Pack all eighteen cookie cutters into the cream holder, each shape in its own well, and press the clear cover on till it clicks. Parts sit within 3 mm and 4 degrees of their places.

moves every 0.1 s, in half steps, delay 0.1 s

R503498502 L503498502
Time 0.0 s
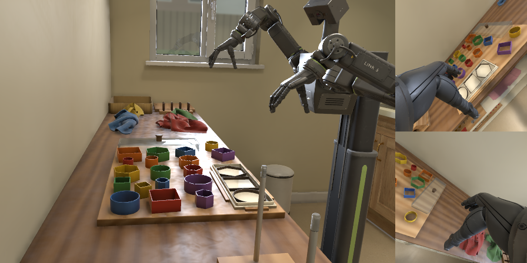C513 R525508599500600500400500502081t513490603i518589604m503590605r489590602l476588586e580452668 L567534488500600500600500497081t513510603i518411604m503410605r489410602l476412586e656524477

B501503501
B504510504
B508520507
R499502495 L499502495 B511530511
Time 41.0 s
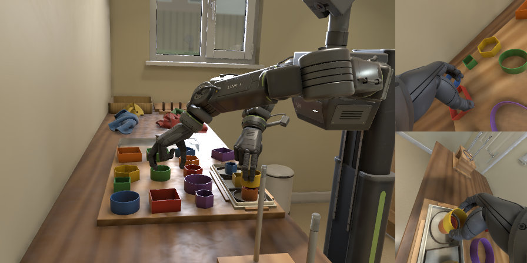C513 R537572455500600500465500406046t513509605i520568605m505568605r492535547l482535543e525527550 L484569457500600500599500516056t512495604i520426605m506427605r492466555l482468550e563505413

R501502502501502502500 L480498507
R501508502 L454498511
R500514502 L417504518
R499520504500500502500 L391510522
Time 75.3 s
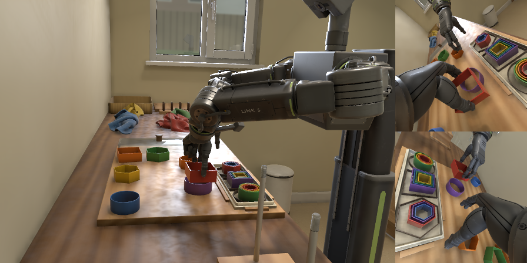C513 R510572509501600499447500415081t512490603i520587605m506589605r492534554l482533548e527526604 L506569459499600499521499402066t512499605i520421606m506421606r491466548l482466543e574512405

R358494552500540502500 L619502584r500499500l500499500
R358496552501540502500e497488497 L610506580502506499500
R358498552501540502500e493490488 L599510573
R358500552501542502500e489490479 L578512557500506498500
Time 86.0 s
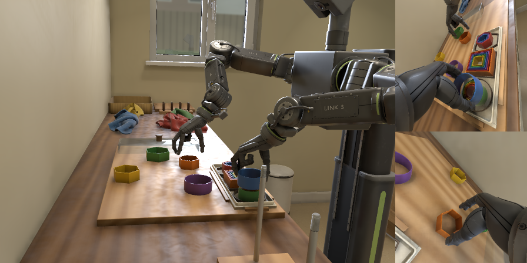C513 R495577517500600500404500472072t513496604i519578607m505583605r492534556l482533550e522497592 L538572455499600498582500442064t513498605i520421606m505422605r491465547l482465543e611511394

R501540502500498502500t500506500i501505498m500495500 L504526501
R501528502t500512500i500498498m500489500e496518491 L501530502
R501518502t500512500i500497498m500488500e498510493 L500530502
Rt500505500i500496498m500493500e499502496 L499524506
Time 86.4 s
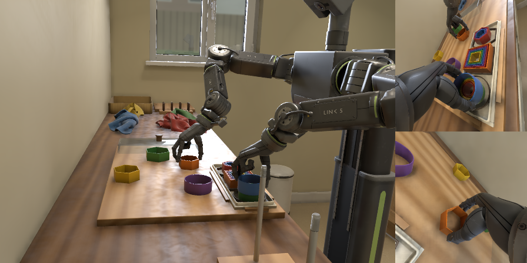C513 R495583517500600500404500472061t513504605i520577607m505576605r492534556l482533550e521502591 L538577455498600496581499442064t513498605i520421606m505422605r491465547l482465543e610511394

Rt500499500i500494499m500501500 L498516508
Rt500503500i500501500m500498500 L498510508
Rt500509500i500500501m500496499r500500499l500500499 L499504506
Rt500515499i500499500m500494499r500500497l501500498
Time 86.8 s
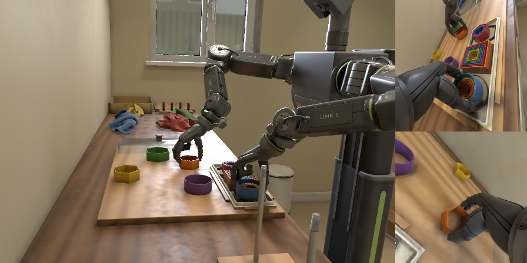C513 R495583517500600500404500472059t513504604i520575605m505575605r492534556l482533550e521502590 L537580456498600496582499442064t513498605i520421606m505422605r491465547l482465543e608512394

R501492502i500496500m500493499 L501500502
R501484502i500495500m500492499l501500498 L504500499
R501466502m500491499r500500498l501500498 L504502499
R501448502r500500498 L504506499
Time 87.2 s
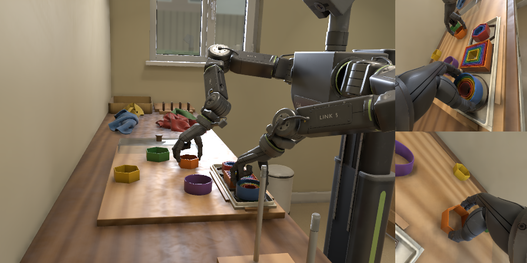C513 R495582517500600500404500472057t513506604i520576605m505575605r492534553l483533548e521502590 L537580455498600496582499442064t513498605i520421606m505422605r491465547l482465543e608512394

R508444500500496500500r500500498l500500498 L504510501
R518452494500486500500 L501512502
R532466488500474498500t501513500r500500498l500500498e507472506 L501510502t499494500i500502500m500504500
R546474483500464500500e506474508 L501508502t499500500i500500501m500501500
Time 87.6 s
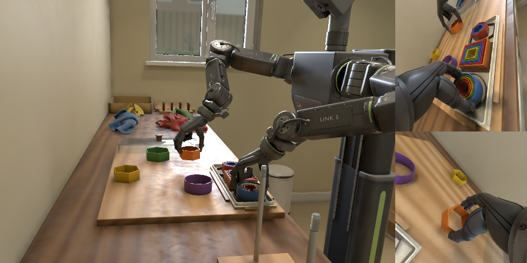C513 R497574516499600500405499468057t513506604i520575605m505575605r492533551l482533546e522497592 L538582455498600496582499442064t513498605i520421606m505422605r491465547l482465543e608512394

R557480480500458500500 L501506502t500501500i500499500m500499500
R564482477500456500500i499495500r500501498l500501499 Lt500501500i500498500m500498500
R566488476500456498500 Lt501502500i500497499m500497500
R566490476499454498500 Lt500502500i500497500m500497500
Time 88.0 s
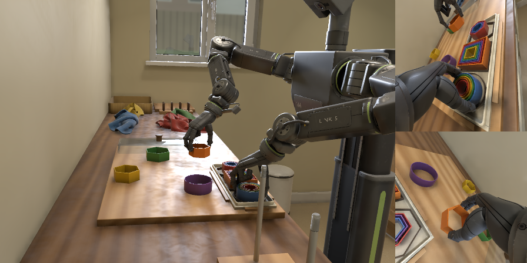C513 R505571513499600500415500448057t513506605i520575605m505575605r492534549l482534544e523493593 L538583455498600496582499442068t512501605i520420606m505420605r491465547l482465543e607512394

R566492476498454500500 L502494500t500506500i500495500m500494500r500500502l500501502
R568494476498454500500t500513499r500501499l500501499e502488492 L502484500r500501503l501502503
R568498476500454500500 L501468502r500501506l501502505
R569502474500454500500 L501452502t500501500l500501502
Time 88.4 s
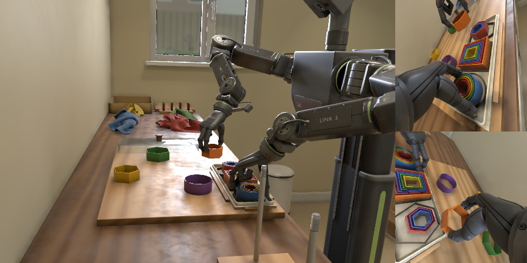C513 R515570509499600500431500428057t513506605i520575605m505575605r492535548l482535543e523492593 L538582455498600496582499442080t512507604i520414605m505414605r491465549l482467545e607512394

R566504476500454498500 L488448507500496502500l500500501
R559506478499454498500 L463456515500486500500r500500502l500500501
R550506482499458498500 L429468525502476500500t500502499i500498499m500499500
R538508487498462500500 L398476536502466500500r500500502e374472525
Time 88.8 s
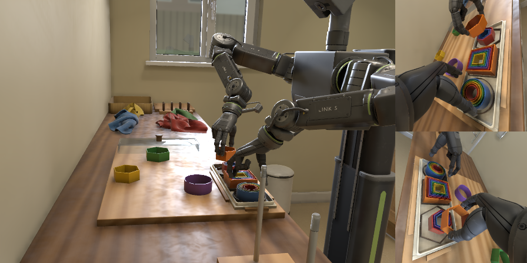C513 R526571504500600500451500413057t513506605i520575605m505575605r492535547l482535543e523491590 L535574456498600496584499445081t512507604i520414605m505414605r491466554l482467548e607511394

R525506492500472500500 L375482544502462500500m500499500l501500501
R515504498 L363484551502458500500t500501500l501500501
L358488552501456502500i500497499l500500501
L358490554501456502500l500500501e359492573
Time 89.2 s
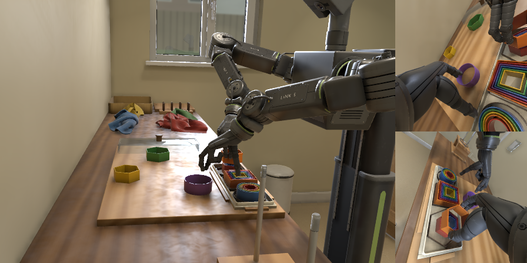C513 R529572503500600500464500407057t513506605i520575605m505575605r492535547l482535543e523490588 L515572462500600496593499464081t512509604i520416606m505413605r491466555l482467549e586507399

L358494554503456503500e369496582
L358496554503456503500e375500594
L358498554503456503500e385504601
L358500552501456502500
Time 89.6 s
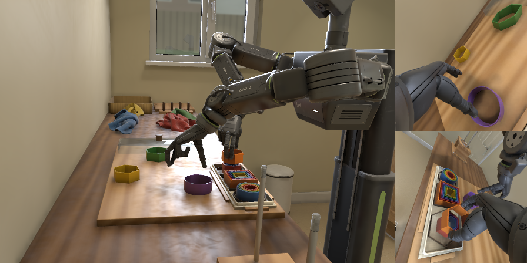C513 R530572503500600500465500406057t513506605i520575605m505575605r492535547l482535543e523490588 L492571470501600498599499487081t512509604i520415606m505413605r491466555l482467550e565506411

L358502552501456504500
L358504552501456504500
L363508549501456502500
L375510544501456502500
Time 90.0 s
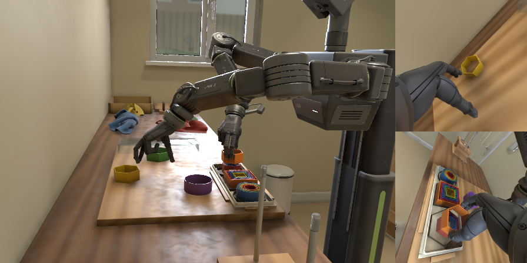C513 R529572503500600500465500406057t513506605i520575605m505575605r492535547l482535543e523490588 L469572478501600499599499511081t512509604i520415606m505413605r491466555l482467550e548508429

Rt499513499i500495500r499501500 L395512537501458502500e448532639
L422514530501464504500
L449512520501472504500
hold
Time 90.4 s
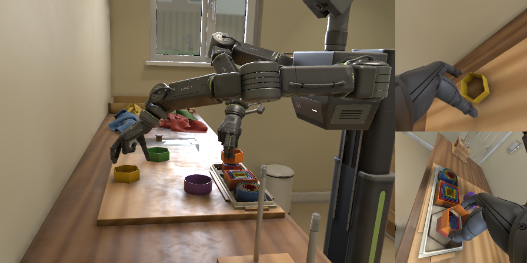C513 R529572503500600500465500406057t512506604i520575605m505575605r491536547l482535543e523490588 L453574484502600500595498532081t512509604i520415606m505413605r491466555l482467550e539513450

L489504503
hold
hold
hold
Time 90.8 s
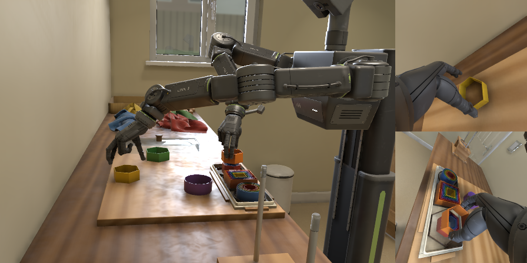C513 R530572503500600500465500406057t512506604i520575605m505575605r491536547l482535543e523490588 L450575485500600501593500537081t512509604i520415606m505413605r491466555l482467550e537515457

hold
R502502500500500502500 L504512499
R502508500501500504500 L504526499498502501500
R502516500 L504538499
R502522500 L504540499t500495501i500501500m500503500
